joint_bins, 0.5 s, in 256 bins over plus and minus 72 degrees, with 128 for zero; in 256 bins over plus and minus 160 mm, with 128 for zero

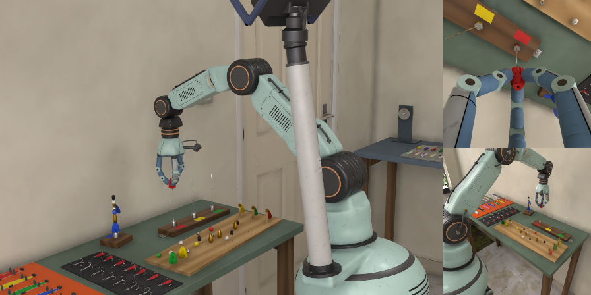R joints 0 34 72 0 66 -90, 582 -2 179, 0 1 -100, 0 100 1, 14, tips 0 -15 146, 13 8 147, -13 8 146. Torso joints 265. Base. Camera -676 1250 679, 62 -75 -22, -77 -63 -2

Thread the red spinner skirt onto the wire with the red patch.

128 130 130 128 123 128 0 128 128 128 128 128 128 128 128 128 128 128 128 128
